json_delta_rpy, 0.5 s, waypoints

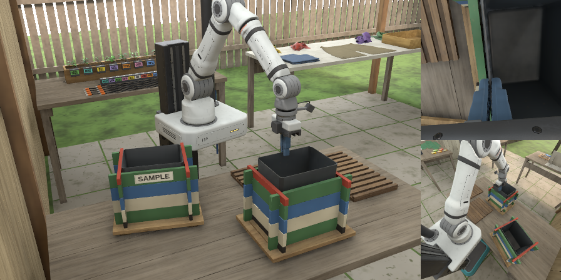R 596 13 274, 4 -1 -100, 98 -19 4, 3. Base. Camera 1488 -856 880, -77 49 -41, 55 83 -3

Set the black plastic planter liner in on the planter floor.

{"arm": {"position": {"x": -0.3, "y": 0.6, "z": -29.8}, "rotation": {"roll": -0.1, "pitch": -0.3, "yaw": 0.0}, "grip": 0.00}, "base": {"forward": -0.2, "left": 0.0, "turn_left": 0.0}}
